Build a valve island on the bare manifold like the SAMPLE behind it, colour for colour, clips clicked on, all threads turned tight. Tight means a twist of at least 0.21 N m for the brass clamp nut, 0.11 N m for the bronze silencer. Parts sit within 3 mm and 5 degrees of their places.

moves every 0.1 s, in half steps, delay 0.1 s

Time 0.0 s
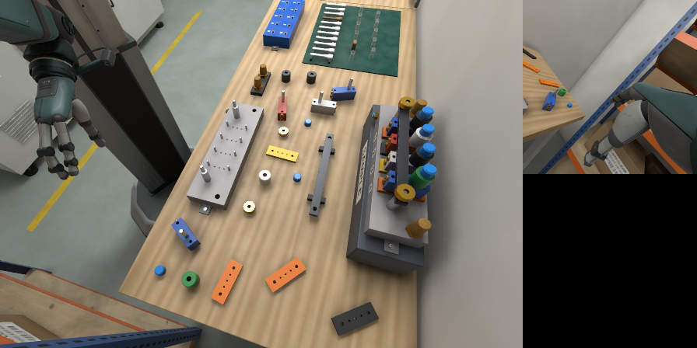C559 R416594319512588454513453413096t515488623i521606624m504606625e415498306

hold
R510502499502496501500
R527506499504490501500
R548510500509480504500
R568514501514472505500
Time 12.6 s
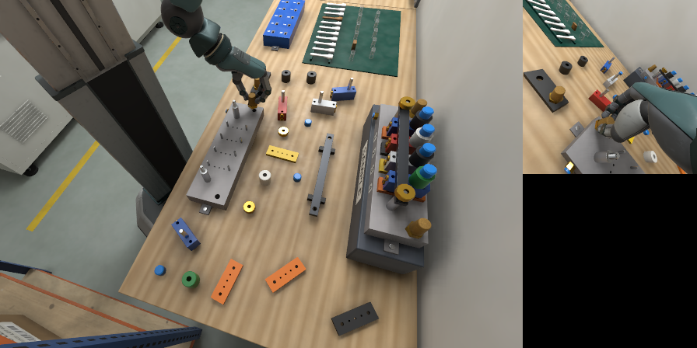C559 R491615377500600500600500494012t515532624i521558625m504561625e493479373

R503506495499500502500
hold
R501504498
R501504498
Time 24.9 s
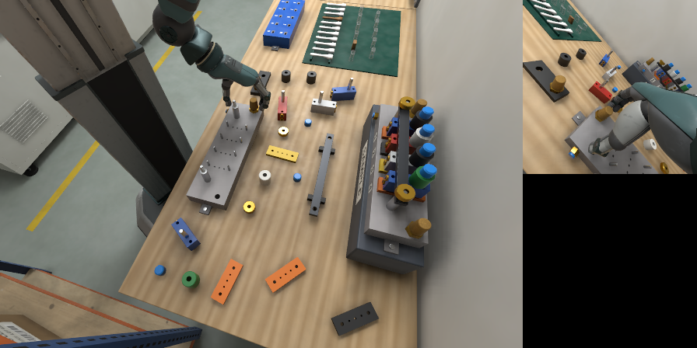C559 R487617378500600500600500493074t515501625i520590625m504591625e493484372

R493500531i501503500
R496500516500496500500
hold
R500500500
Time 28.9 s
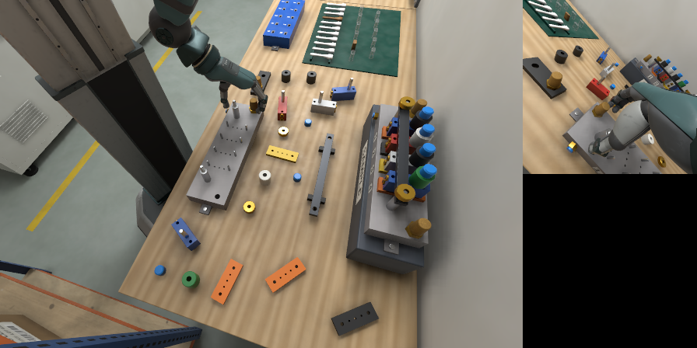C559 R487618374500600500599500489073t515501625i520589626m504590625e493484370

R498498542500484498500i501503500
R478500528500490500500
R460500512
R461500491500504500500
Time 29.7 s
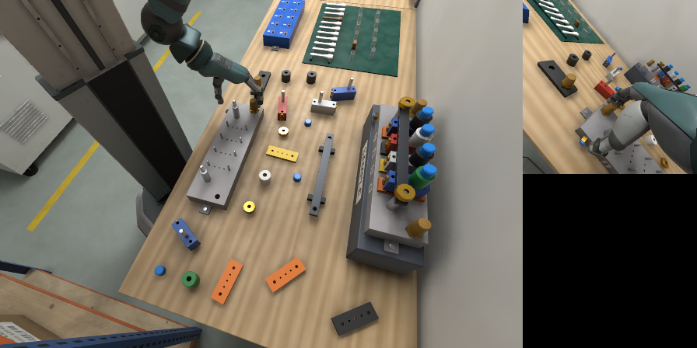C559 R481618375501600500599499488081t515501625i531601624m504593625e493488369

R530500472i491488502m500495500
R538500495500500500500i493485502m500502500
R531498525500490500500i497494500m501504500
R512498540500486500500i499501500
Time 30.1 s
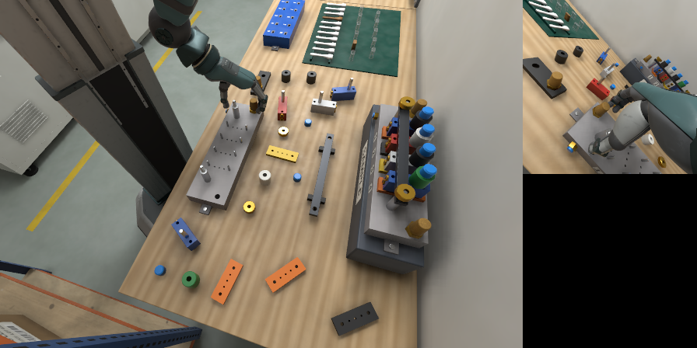C559 R487617376500600500600500491073t515501625i520589626m504591625e493484370

R498500542500486500500i501503500
R493500529500490500500m500501500
R497500513500494500500
R499500504
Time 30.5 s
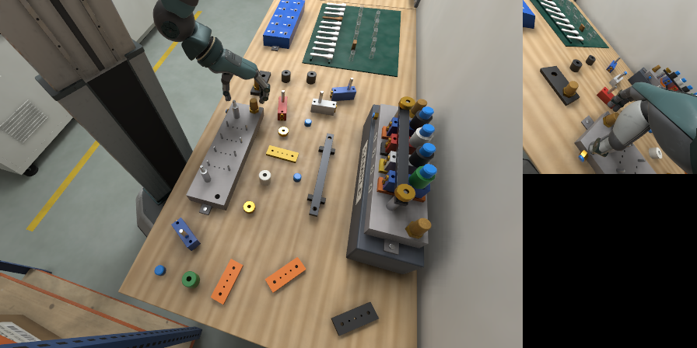C559 R486617380500600500600500497075t515501625i521591626m504592625e494484376

hold
hold
hold
R479500499
R459500494500502500500
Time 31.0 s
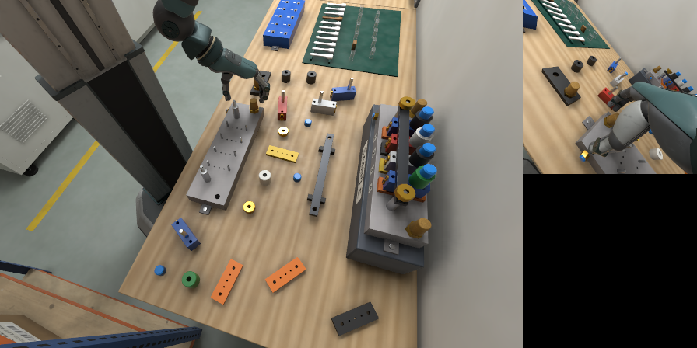C559 R486617380500600500600500497075t515501625i521591626m504592625e494485376

R464500480500508500500
R480500468500514500500m499495500
R488500470m497488501
Rm495483501
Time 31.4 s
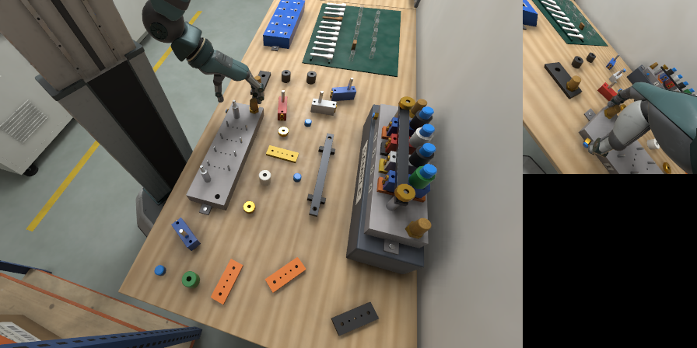C559 R481617377501600500600499492081t515501625i525592626m506604624e494487372

Rm497481501
Rm497479500
Rm499478500
Ri495500499m500477499
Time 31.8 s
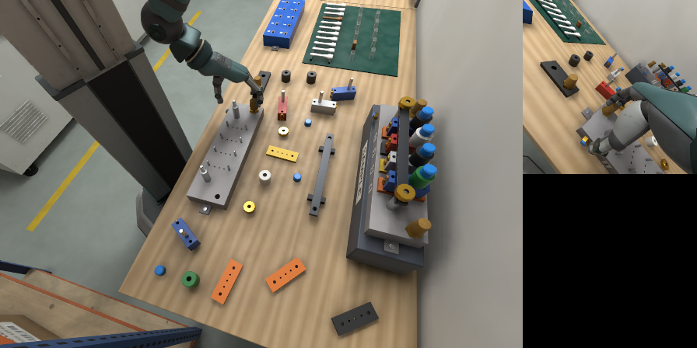C559 R481617377501600500600499492080t515501625i525592626m502601625e494487372

Ri494500499m501476498
Ri492500499m503476498
R495500489t500505500i494492500m504492501
R508500492t500510500i495486500m504498501
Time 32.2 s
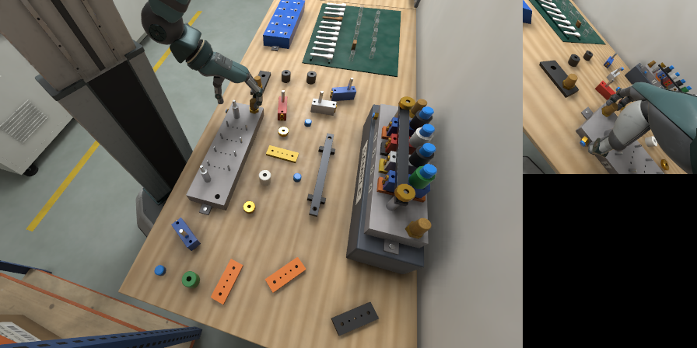C559 R482617377501600500600499492077t515502625i526590625m500597625e494487372

R521496495502502501500t500510499m504500500
R526482496t500510500i496487500m503501500
R519466495500500500500t500510500i497488500
R511456495t500510500i498495500
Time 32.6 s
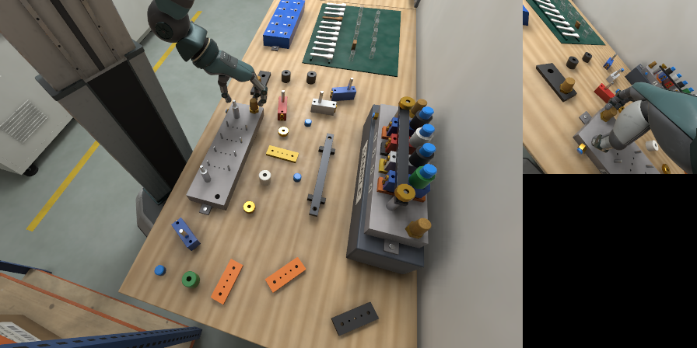C559 R485615377500600501600500492059t515514624i523577626m504597625e493481373

R505458497498496499500t500509500i499494500
R508472498489486499500t500502499i500495499m500496500
R512486499483478498500t501515496i500485497m500490500
R516496498479472499500t500502500i500499500m500489500
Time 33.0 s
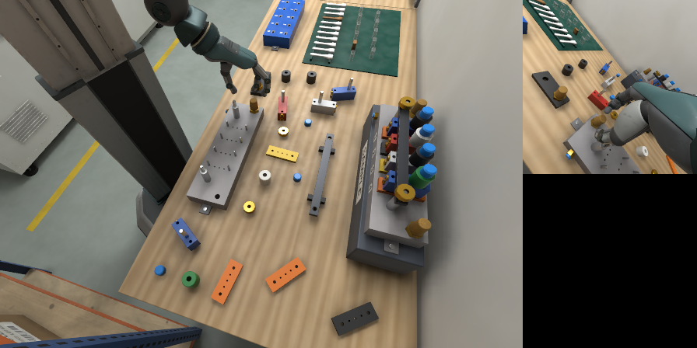C559 R487608377501600495600499499044t516523624i521568625m504595625e492474373

R516500500477468498500m500488500
R515502500479470497500m500488500
R513508501483476498500m500488500
R508518500489484499500m500488500
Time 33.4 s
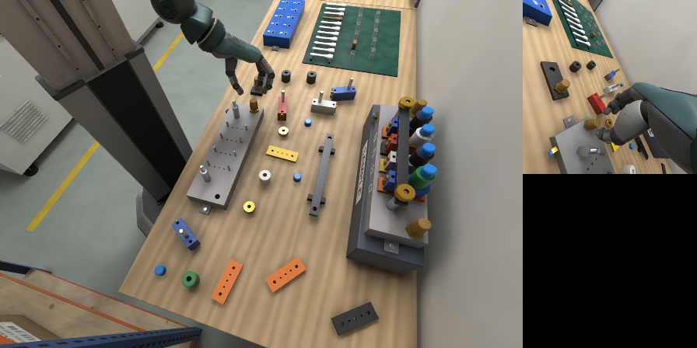C559 R491608376505598481598499521034t515525624i521568625m504580625e492474375

R504526499494492500500t501512497i500492498m500498499
R500532500t502528491i499482495m500495498
R500532500t500503500i500498500m500497500
R500532500t499488503i500509502
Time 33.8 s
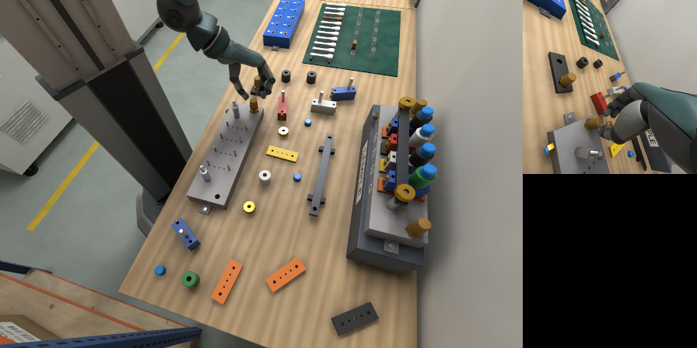C559 R491614376507597477597499526006t516542620i520556622m504570624e493480375

R500532500t499481505i501514503
R500532498t499477506i500507501
R501530498t500474507i500502500
Rt500489502
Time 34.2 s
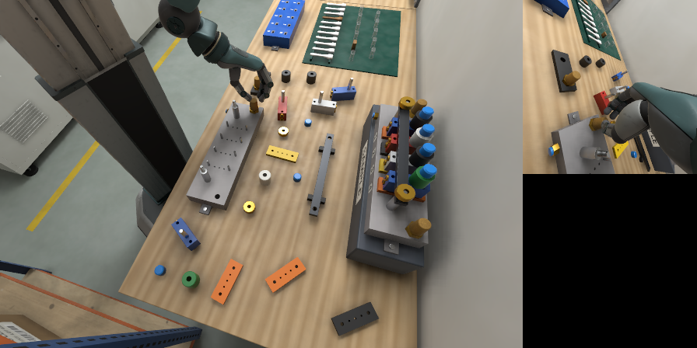C559 R491618376506597477597500526028t515526624i521569625m504569625e494484375

Rt500501500i500499500
Rt501505499
hold
hold
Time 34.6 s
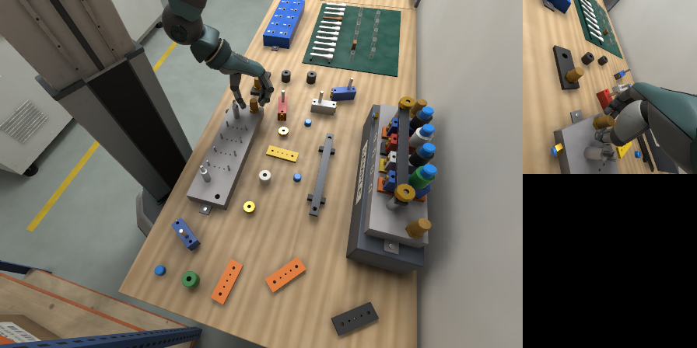C559 R491618376507597477597499526031t515523624i521569625m504569625e494484375

R500498500t500501500
hold
hold
hold
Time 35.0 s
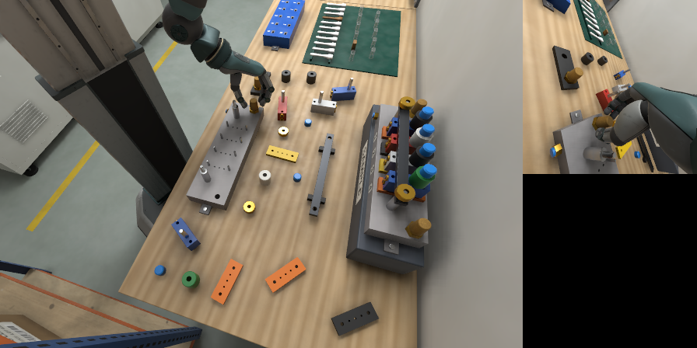C559 R491618376507597477597499526030t515524624i521569625m504569625e494484375

Rt500505500i500496500m500495500
hold
Rt500505500i500496500m500495500
Rt500504500i500496500m500495500
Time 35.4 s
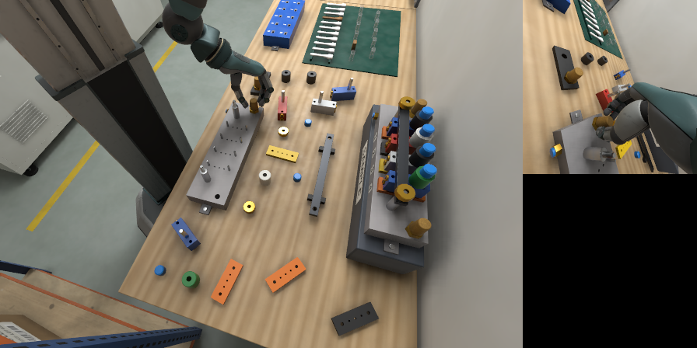C559 R491618376507597477597499526022t515528624i521565625m504565625e494484375

Rt500504500i500496500m500495500
Rt500504500i500496500m500495500
Rt500499500i500501500m500498500
Rt501511496i500493497m500497498
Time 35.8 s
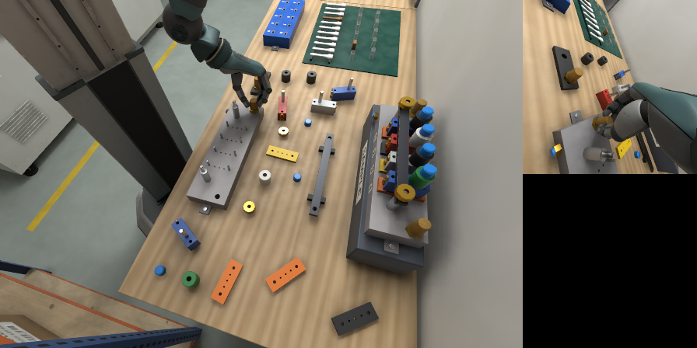C559 R491618376507597477597499526012t516533624i521561625m504560625e494484376

Rt502522492i499486495m500494497
Rt503529488i499481493m501491496
Rt502524491i499484495m501492497
Rt501518493i499488496m501493497
hold
R500500500t501519493
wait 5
R502502500509510502500
R501502498516522504500
R503500497519528503500t502521493i500487495m500493497
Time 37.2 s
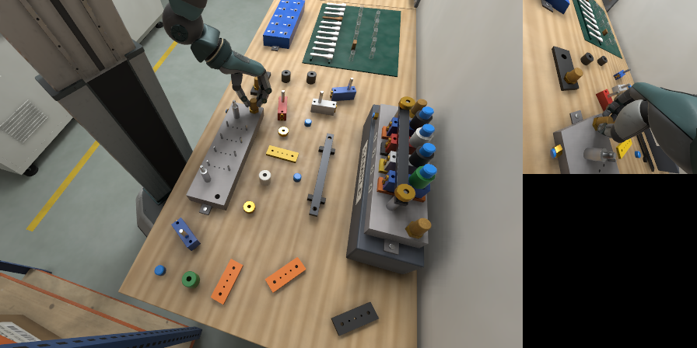C559 R492618376505598481598499521012t515533624i521560625m504560625e493483375

R501502498519528503500t503523491i500486494m500492496
R501500496519526501500t504527489i499485494m500491496
R501500496518528499500t506528488i498485494
R501500496518528499500
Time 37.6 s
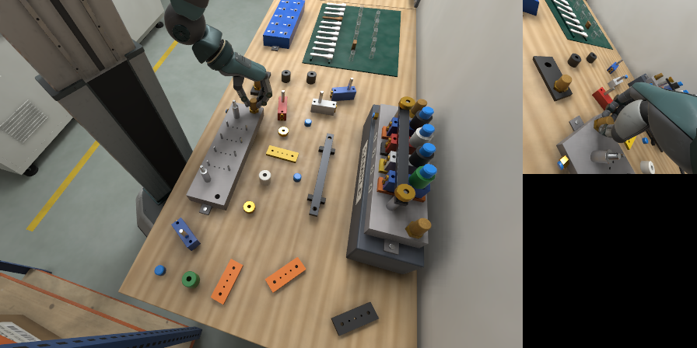C559 R492618376501600496600499499012t512533624i521559624m504560624e493483373

R501500496518528499500i499485494
R500500494518528498500
R500500494518528498500
R500500494518528498500t510528489m501490496
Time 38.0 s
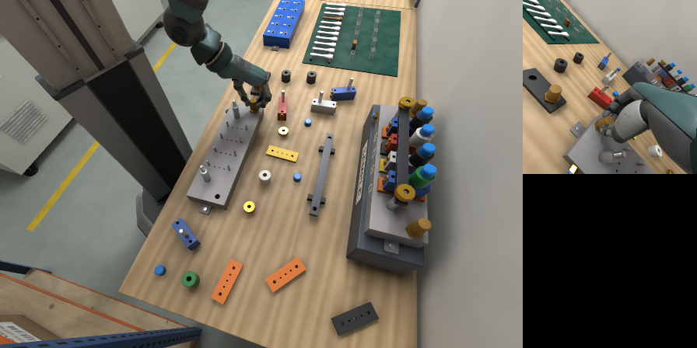C559 R492618376502600508598500479011t511534623i521559624m504561625e493484371

R500500494519528495500
R499500494519528493500
R499500494519526493500t512528489m500489496
R499500496513518495500
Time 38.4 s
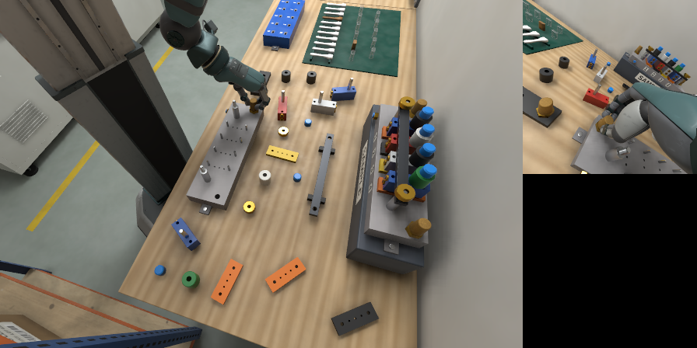C559 R492618376509598520592500461011t511533624i522559625m504561625e493486369

hold
hold
Rt512528488
hold
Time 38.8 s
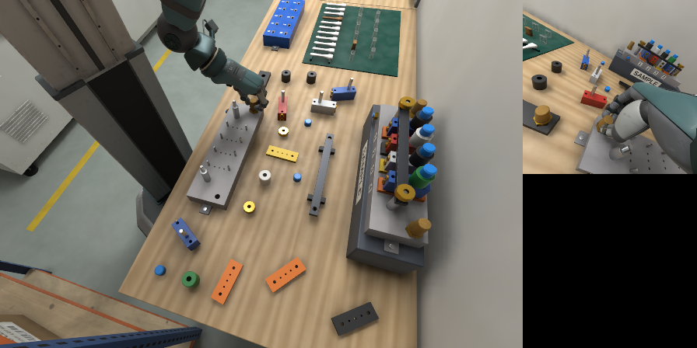C559 R492618376510597522591500458011t511534624i522559625m503561625e493487369

hold
R500500498500500500500t513528488
hold
hold
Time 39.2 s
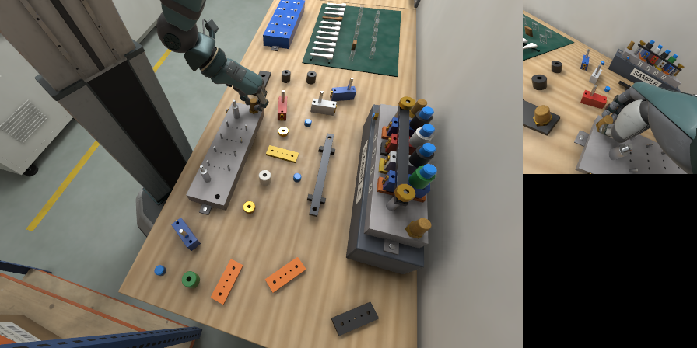C559 R492618376510597522591500459012t513533624i522559625m504561625e493487369

hold
Rt508517494i499490496m501493497
Rt501503499i500498499m500499499
Rt500498500i500502500m500502500
Rt500496500i500504500m500504500
R500500500t501493500i499506500m500507500
Rt502493500i499507500m500505500
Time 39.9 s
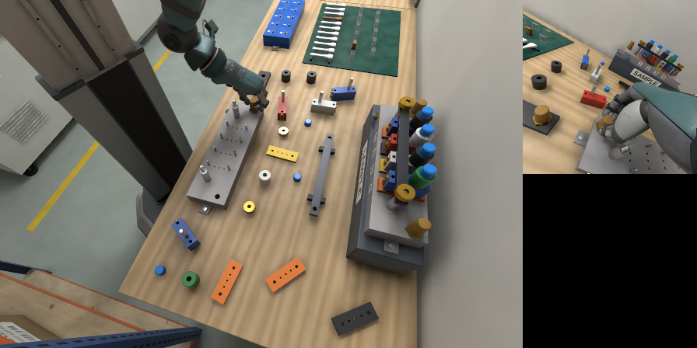C559 R492618375510597522591500458019t512530624i522563625m504564625e493487369

Rt502496500i499504500
Rt502500500
hold
Rm501500501
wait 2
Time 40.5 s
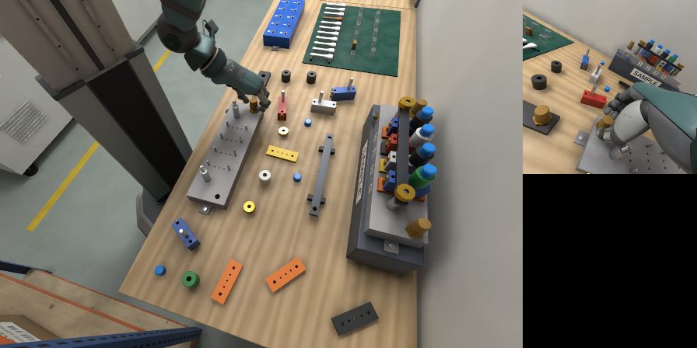C559 R492618376510597522591500458027t515526624i521568625m504568625e493487369

R500500500496494501500t500499501i500501501m500501500
R502500500488486501500
R502500501482474502500t500499500
R501500504476466502500
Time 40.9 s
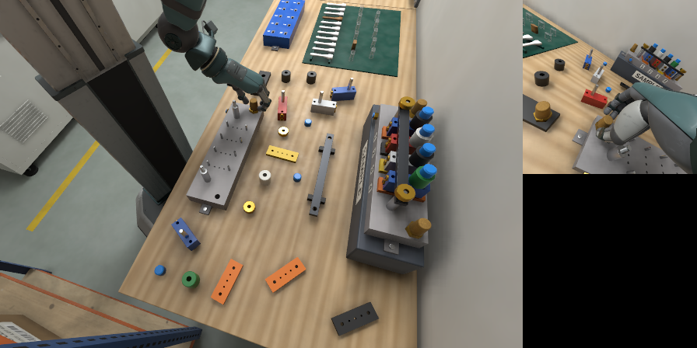C559 R492618375507599514596497471029t515525624i521569626m504569625e493486369

R500500506472462503500
R500500506472460503500i500500499
R500500506472460503500
R500500506472460503500
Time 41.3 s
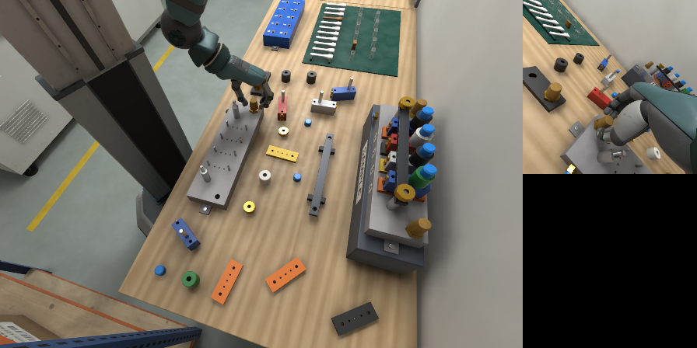C559 R492618376504600497600496497029t515525624i521569625m504569625e493485372

R499500504472462503500
R499500504475464500500
R499500504482472501500
R499502502488482501500
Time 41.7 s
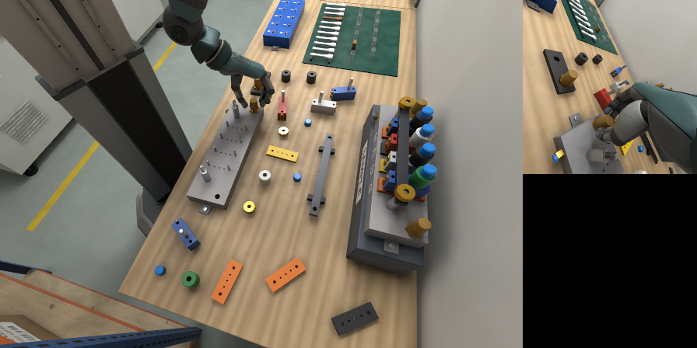C559 R492618376506598480598499522029t515525624i521569625m504569625e494484375

R499500502494490500500
hold
R500500500500500500500
hold
